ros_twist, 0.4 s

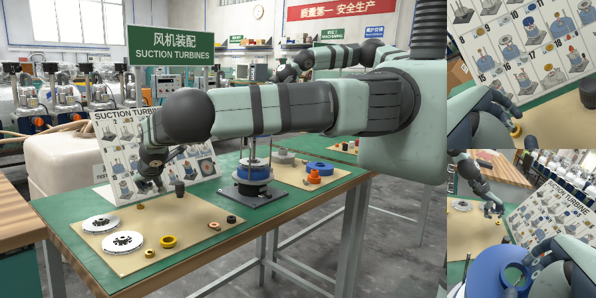R 512 -12 223, -28 31 -91, 73 68 0, 20, tips 14 16 91, 14 60 92, 5 37 53, -8 35 47. L 601 307 54, 8 -42 -90, -98 -18 0, 16, tips 14 -20 91, 14 -59 92, 5 -36 62, -8 -34 55. Base. Camera -164 769 416, 70 -67 -26, -69 -73 1

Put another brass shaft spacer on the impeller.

right_twist: {linear: {x: -0.027, y: 0.039, z: -0.003}, angular: {x: 0.00, y: 0.00, z: 0.00}}
right_gripper: {position: 0.005}
right_thumb: {thumb_x: 0.000, thumb_y: 0.000, thumb_z: 0.000}
right_index: {index_x: 0.000, index_y: 0.000, index_z: 0.000}
right_middle: {middle_x: 0.000, middle_y: 0.000, middle_z: 0.000}
right_ring: {ring_x: 0.000, ring_y: 0.000, ring_z: 0.000}
left_twist: {linear: {x: 0.014, y: 0.042, z: -0.025}, angular: {x: -0.01, y: -0.01, z: 0.01}}
left_gripper: {position: 0.016}
left_thumb: {thumb_x: 0.000, thumb_y: 0.000, thumb_z: 0.000}
left_index: {index_x: 0.000, index_y: 0.000, index_z: 0.000}
left_middle: {middle_x: 0.000, middle_y: 0.000, middle_z: 0.000}
left_ring: {ring_x: 0.000, ring_y: 0.000, ring_z: 0.000}
cmd_vel: {linear: {x: 0.000, y: 0.000}, angular: {z: 0.000}}
